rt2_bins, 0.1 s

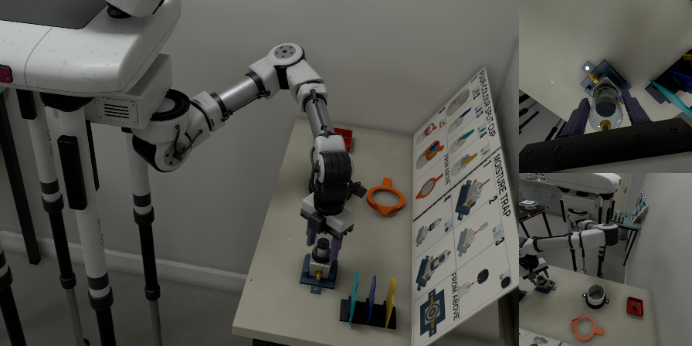R 631 -82 81, -1 1 -100, 84 -55 -1, 55. Base. Camera 635 -1119 1037, -12 80 -59, 98 18 4

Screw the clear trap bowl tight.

0 128 128 128 128 128 129 221 128 128 128
